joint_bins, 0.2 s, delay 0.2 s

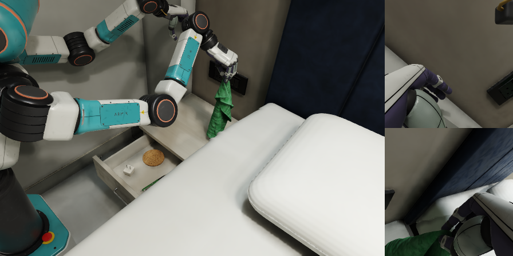R joints 87 12 -26 70 -11 -112 64, 791 -260 440, 4 -7 -100, 46 -88 8, 0, tips 16 44 122, 21 60 122, 4 52 124, -12 51 120, -28 53 107. L joints 91 1 -35 77 9 -88 34, 819 0 512, 26 0 -97, -97 0 -26, 60, tips 15 -10 122, 21 -85 123, 4 -85 123, -12 -86 120, -27 -87 105. Torso joints 36. Camera 28 -778 1035, 55 48 -69, 69 -73 4

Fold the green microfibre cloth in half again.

120 125 126 137 126 127 131 0 128 128 128 128 128 128 128 128 128 128 128 128 128 128 128 137 127 132 125 131 122 124 165 128 128 128 128 128 128 128 128 128 128 128 128 128 128 128 128
